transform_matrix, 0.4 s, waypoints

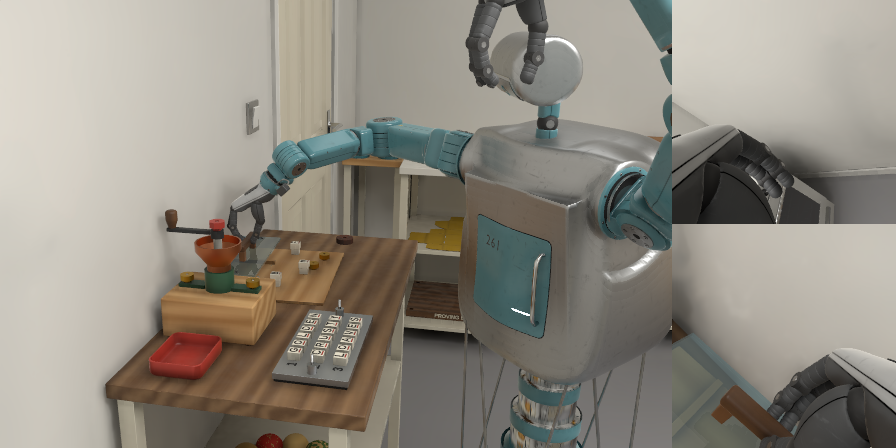R 454 -560 948, 0 0 -100, 80 -59 1, 12, tips 15 34 124, 24 61 125, 7 61 125. L 451 300 1406, 0 0 -100, -100 0 0, 45, tips 15 -17 124, 21 -77 125, 4 -77 125. Base. Camera 985 899 1471, -45 -84 -30, -89 47 1
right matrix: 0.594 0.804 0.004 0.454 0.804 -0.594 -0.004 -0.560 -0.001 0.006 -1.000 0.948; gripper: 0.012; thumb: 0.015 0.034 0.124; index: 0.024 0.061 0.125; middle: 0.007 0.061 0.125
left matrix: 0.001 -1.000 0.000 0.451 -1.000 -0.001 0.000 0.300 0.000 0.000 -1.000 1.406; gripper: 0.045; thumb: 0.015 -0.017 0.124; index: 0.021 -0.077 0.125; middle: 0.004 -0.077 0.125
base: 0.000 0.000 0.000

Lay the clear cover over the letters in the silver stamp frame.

right matrix: 0.591 0.807 0.001 0.428 0.807 -0.591 -0.002 -0.523 -0.001 0.002 -1.000 1.038; gripper: 0.000; thumb: 0.018 0.057 0.115; index: 0.022 0.049 0.121; middle: 0.006 0.051 0.121
left matrix: 0.001 -1.000 0.001 0.450 -1.000 -0.001 0.000 0.300 0.000 -0.001 -1.000 1.407; thumb: 0.015 -0.016 0.124; index: 0.021 -0.077 0.126
